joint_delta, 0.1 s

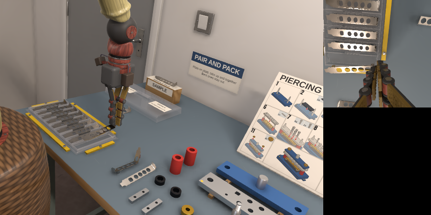R joints 1 -4 45 111 -1 28 82, 429 -10 67, 0 -1 -100, 99 13 0, 0. Torso joints 243. Base. Camera -69 -593 485, 70 57 -42, 68 -72 16

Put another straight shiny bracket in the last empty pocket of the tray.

R489498505509498489577499 T497 B500500500
